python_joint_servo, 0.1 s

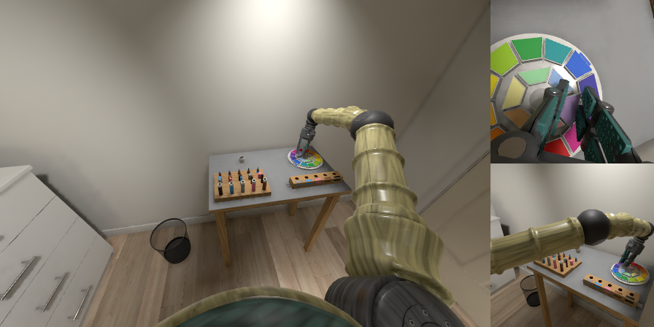R joints 108 53 30 43 -32 -87 19, 768 -747 65, -16 36 -92, 72 68 14, 22. Torso joints 606. Camera 128 -41 666, 71 -34 -62, -43 -90 0
arm.servo_j([1.878, 0.919, 0.528, 0.757, -0.551, -1.523, 0.326])
arm.gripper.move(0.022)
torso.move(0.606)

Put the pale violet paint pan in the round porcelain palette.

arm.servo_j([1.849, 0.919, 0.532, 0.741, -0.537, -1.513, 0.315])
arm.gripper.move(0.014)
